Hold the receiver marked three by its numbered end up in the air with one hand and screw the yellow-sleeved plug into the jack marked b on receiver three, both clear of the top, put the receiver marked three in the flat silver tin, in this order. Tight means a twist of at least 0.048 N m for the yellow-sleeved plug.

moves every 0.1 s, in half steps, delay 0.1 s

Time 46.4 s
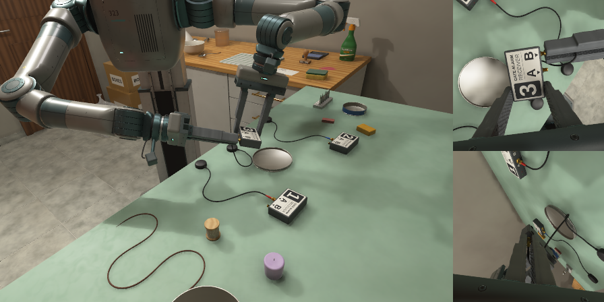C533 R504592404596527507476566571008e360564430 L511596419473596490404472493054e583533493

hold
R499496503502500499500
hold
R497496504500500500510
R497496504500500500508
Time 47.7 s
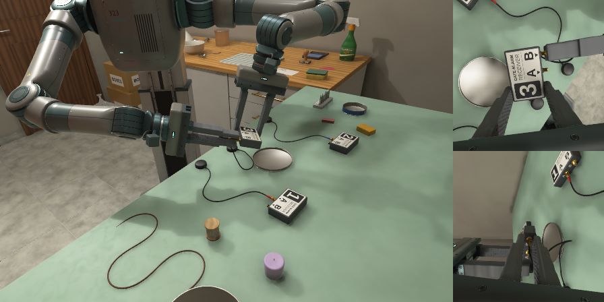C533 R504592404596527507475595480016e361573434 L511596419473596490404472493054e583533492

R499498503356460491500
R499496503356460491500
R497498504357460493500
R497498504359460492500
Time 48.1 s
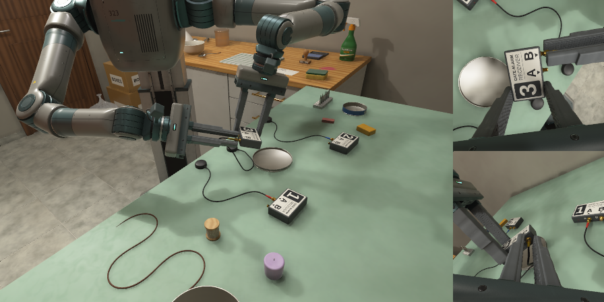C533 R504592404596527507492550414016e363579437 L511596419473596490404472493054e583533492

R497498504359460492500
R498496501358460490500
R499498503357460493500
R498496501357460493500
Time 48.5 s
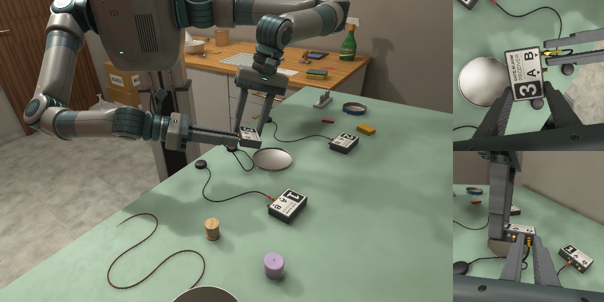C533 R504592404596527507515473405016e365583439 L511596419473596490404472493054e583533492

R497498504357460493500
R497498504357460493500
R499498503357460493500
R499496503357460493500
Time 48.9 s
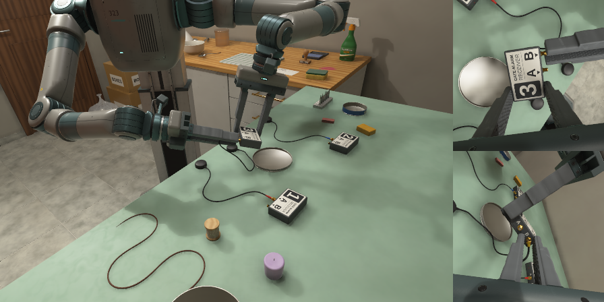C533 R504592404596527506528413459016e366585441 L511596419473596490404472493054e583533492

R499496503366462493500
R499498503402472494500
R499498503445484497485
hold
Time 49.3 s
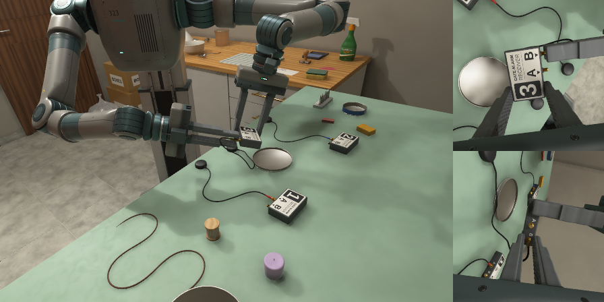C533 R504592404596527507525405520010e366587442 L511596419473596490404472493054e583533492

R496496502
hold
R496496502506502499500
R497496504543512502500
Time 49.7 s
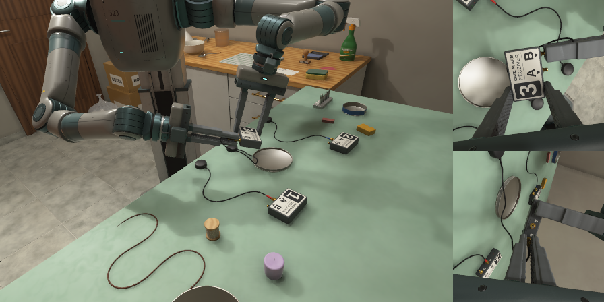C533 R504592404596527507525406522008e366587442 L511596419473596490404472493054e583533492

R497496504588524504500
R496496502621534507500
R498498501636538506500
R499498503640540506500
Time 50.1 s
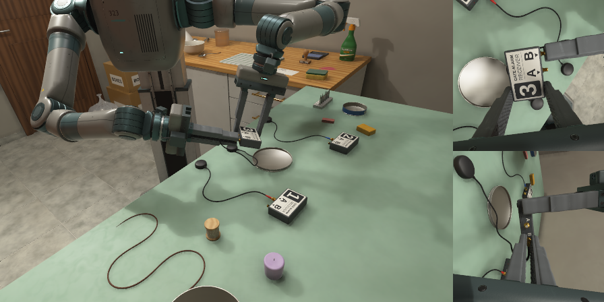C533 R504592404596527507528411465008e366585441 L511596419473596490404472493054e583533492

R497498504643540507500
R496496502641540508500
R496496502641540508500
R497496504641540508500
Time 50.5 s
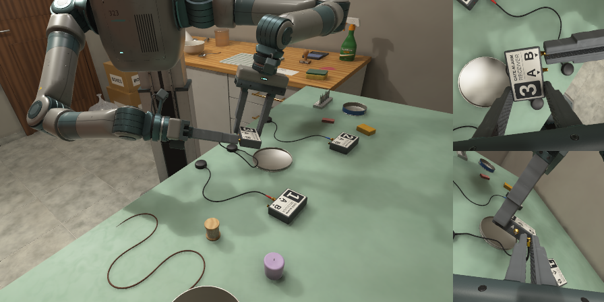C533 R504592404596527507516467407008e365583439 L511596419473596490404472493054e583533492

R497498504643540507500
R497498504643540507500
R496496502643540507500
R496496502643540507500
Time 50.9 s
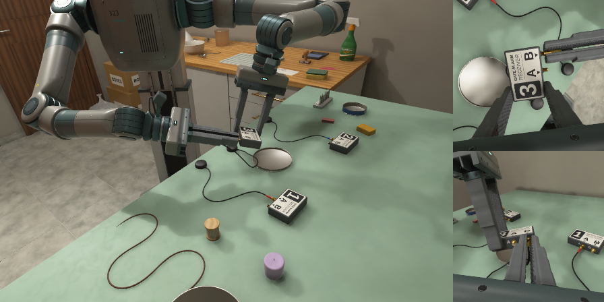C533 R504592404596527507494545411008e363580437 L511596419473596490404472493054e583533492

R497496504643540507500
R497496504641540508500
R497496504641540508500
R497496504641540508500
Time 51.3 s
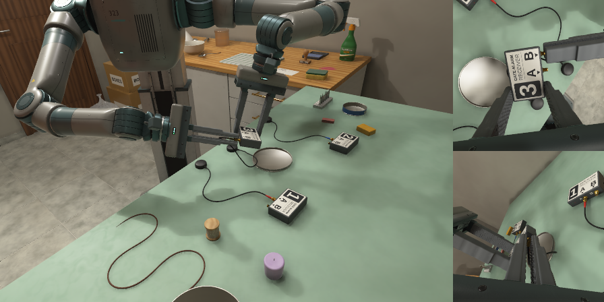C533 R504592404596527507476593474008e362575435 L511596419473596490404472493054e583533492

R497498504643540507500e495454480
R497498504643540507500
R496498502636538506500
R496498502598526506500
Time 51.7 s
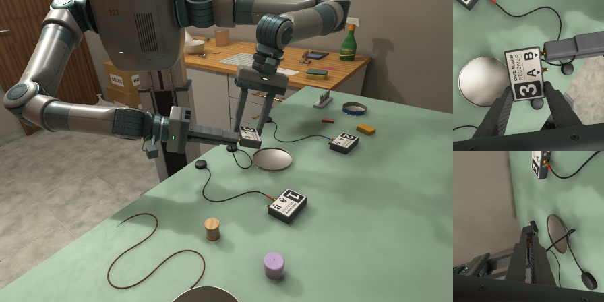C533 R504592404596527507474580554008e360568431 L511596419473596490404472493054e583532492

hold
hold
R497496504
hold
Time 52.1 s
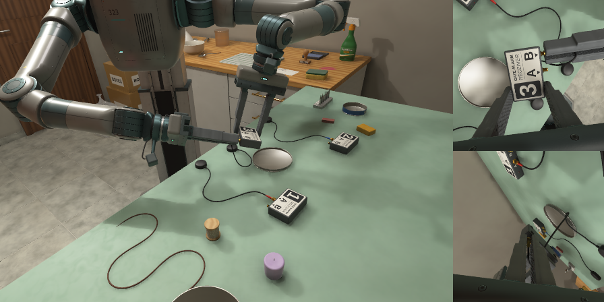C533 R504592404596527507476565572008e360565430 L511596419472596490404472493054e583532492

R497496504500500500500
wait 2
R497498504500500500510
R497498504500500500508
hold
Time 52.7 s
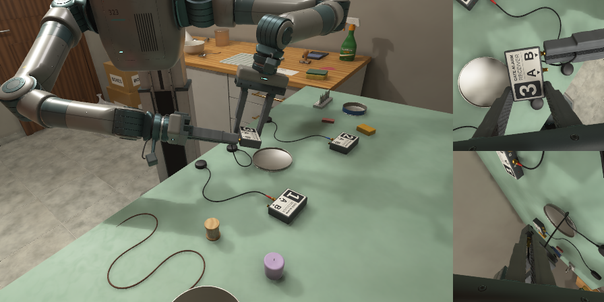C533 R504592404596527507476565572017e360565430 L511596419473596490404472493054e583532493

hold
R499496503477494498500
R499496503434482496500
R499498503393470493500
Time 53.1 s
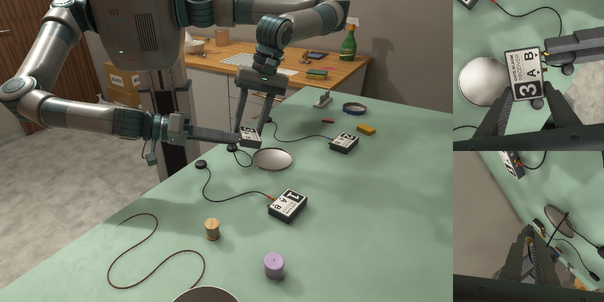C533 R504592404596527507475573563016e360566431 L511596419473596490404472493054e583532492

R499496503369464494500
R496498502361460493500
R496496502359460492500
R496500502359460492500
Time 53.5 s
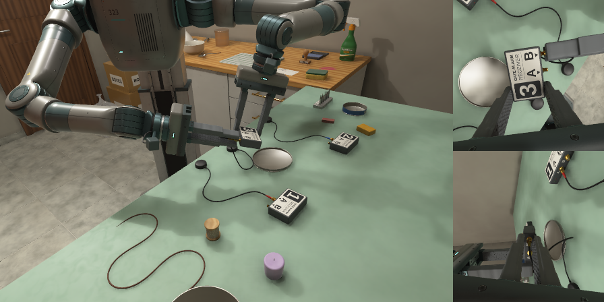C533 R504592404596527507473596490016e361573434 L511596419473596490404472493054e583532492

R499498503358460490500
R499498503356460491500
R499498503356460491500
R497498504357460493500
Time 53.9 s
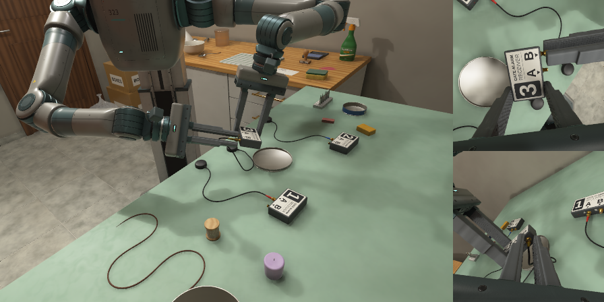C533 R504592404596527507489558420016e363579437 L511596419473596490404472493054e583532492

R497496504359460492500
R499496503359460492500
R499498503359460492500
R498496501356460491500
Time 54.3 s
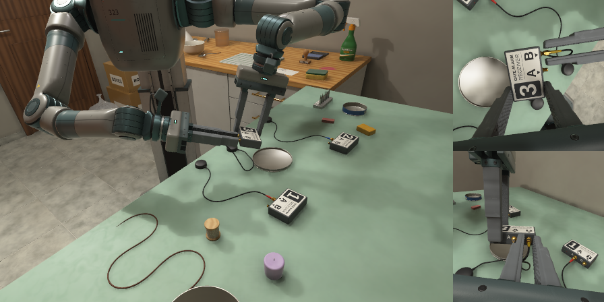C533 R504592404596527507512483402016e365583439 L511596419473596490404472493054e583532492

R497498504357460493500
R496498502357460493500
R497498504357460493500
R499498503357460493500
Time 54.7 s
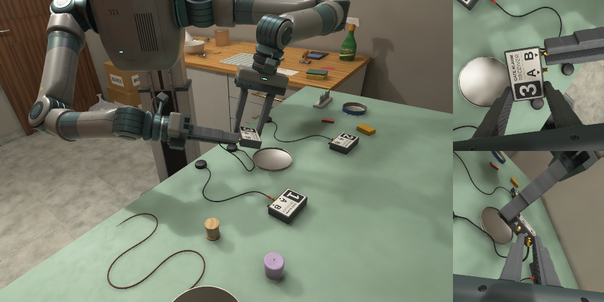C533 R504592404596527507527418450016e366585441 L511596419473596490404472493054e583532492

R499498503357460493500
R499496503381466492500
R499496503425478496500
R497496504463490498485
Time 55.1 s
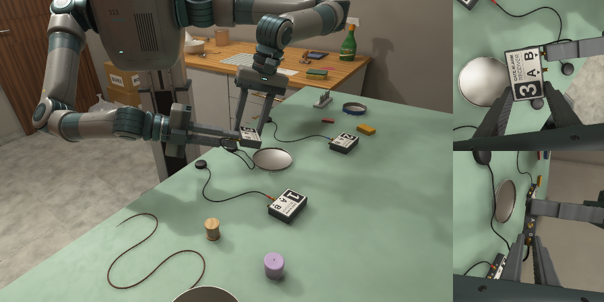C533 R504592404596527507525405518016e367587442 L511596419473596490404472493054e583532492

hold
hold
R498498501500500500500
R498498501525506501500
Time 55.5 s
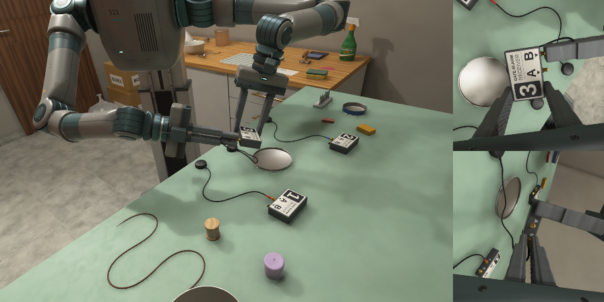C533 R504592404596527507525406524008e367587442 L511596419473596490404472493054e583532492

R498498501568518503500
R496498502607530507500
R497496504630538507500
R497496504639540507500
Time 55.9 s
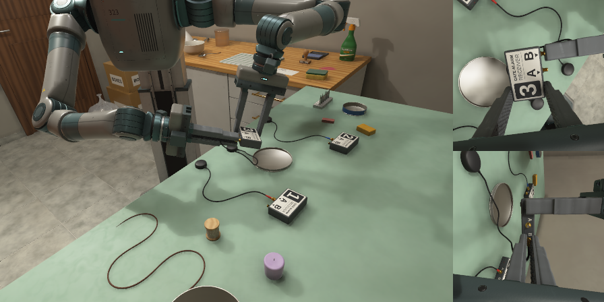C533 R504592404596527507528408474007e366586441 L511596419473596490404472493054e583532492

R497496504640540506500
R497498504643540507500
R496498502643540507500
R496498502643540507500
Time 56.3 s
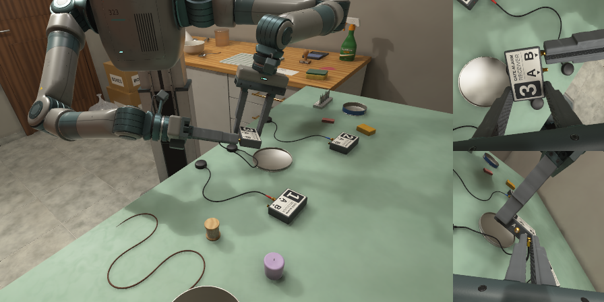C533 R505592404596527507518458411008e365584440 L511596419473596490404472493054e583532492

R496498502643540507500
R497496504641540508500
R497496504643540507500
R497496504641540508500
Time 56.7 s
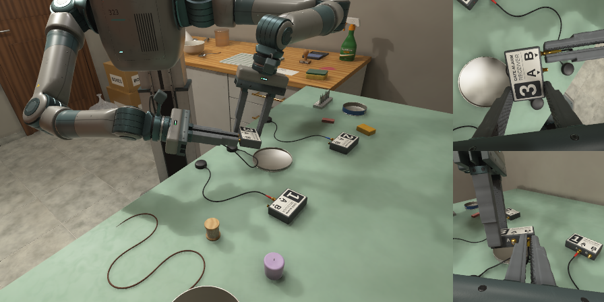C533 R504592404596527507496536407008e364581438 L511596419473596490404472493054e583532492

R497496504643540507500
R497498504643540507500
R497498504643540507500
R497496504641540508500
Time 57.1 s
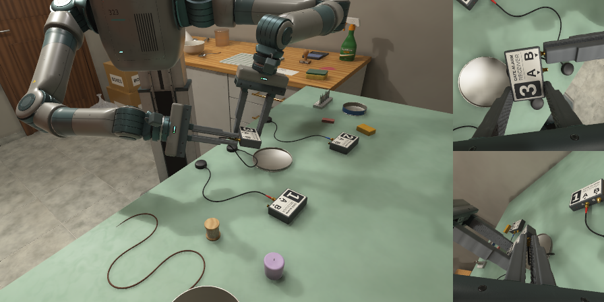C533 R505592404596527507477591464008e362576436 L511596419473596490404472493054e583532492

R496496502641540508500
R496496502641540508500
R497498504643540507500
R497498504618532506500
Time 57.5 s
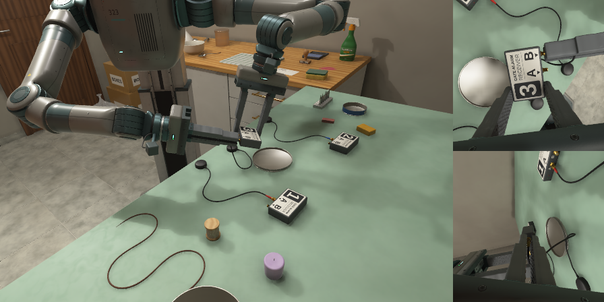C533 R505592404596527507473585545008e361570433 L511596419473596490404472493054e583532492

R496498502575520504500
hold
hold
hold
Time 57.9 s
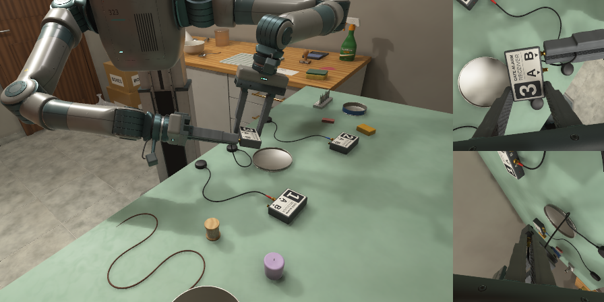C533 R504592404596527507476565572008e361567431 L511596419473596490404472493054e583532492

hold
R497496504500500500510
R497496504500500500508
R497496504493498499500
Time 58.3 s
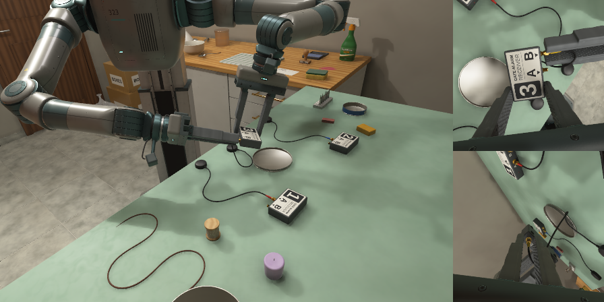C533 R504592404596527507476565572015e360567431 L511596419473596490404472493054e583532492

R499498503454488497500
R499498503412476496500
R499498503379466493500
R499498503366462493500
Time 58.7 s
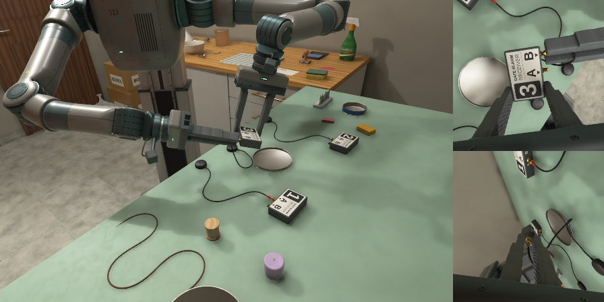C533 R504592404596527507472587540016e361570433 L511596419473596490404472493054e583532492

R497498504361460491500
R497496504359460492500
R497498504357460493500
R499498503357460493500
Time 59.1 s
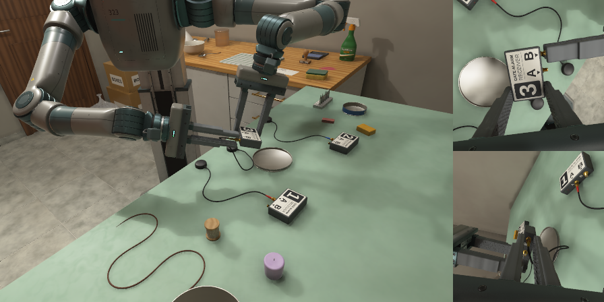C533 R504592404596527507478589460016e363577436 L511596419473596490404472493054e583532492

R499498503356460491500
R499498503358460490500
R499496503356460491500
R496496502357460493500
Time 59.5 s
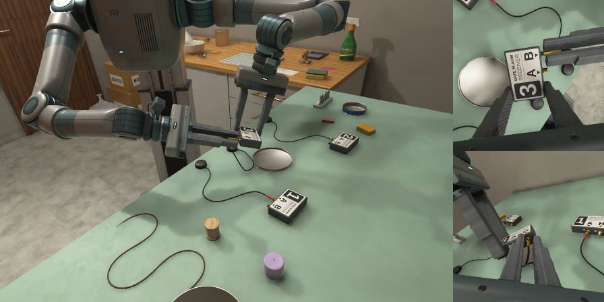C533 R505592404596527507498532405016e364582439 L511596419473596490404472493054e583532492

R496496502357460493500
R496498502359460492500
R499498503359460492500
R499498503357460493500
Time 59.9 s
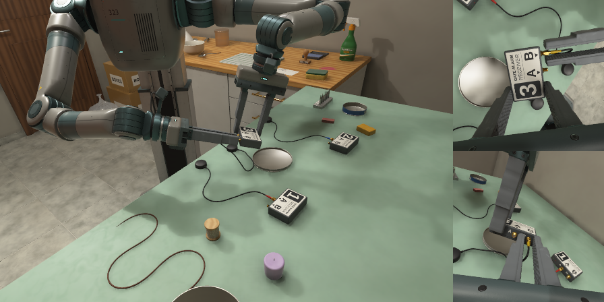C533 R504592404596527507519454413016e365584441 L511596419473596490404472493054e583532492

R499498503357460493500
R497498504357460493500
R497496504357460493500
R499496503363462492500
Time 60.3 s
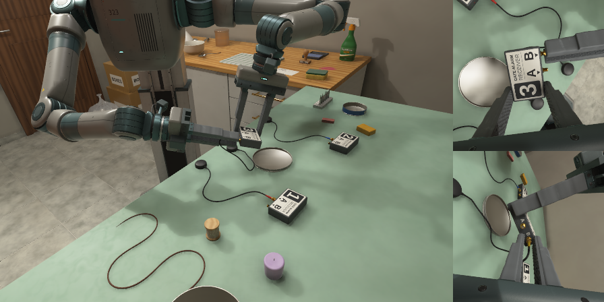C533 R504592404596527507528406478016e366586442 L511596419473596490404472493054e583532492

R499496503402472494500
R499498503445484497485
hold
hold
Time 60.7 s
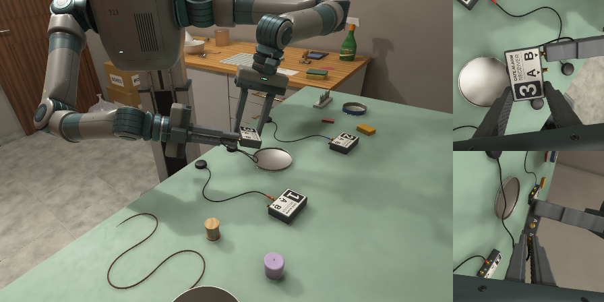C533 R505592404596527507525406523008e367587443 L511596419473596490404472493054e583532492

hold
R497498504507502501500
R497498504546512503500
R497498504588524504500
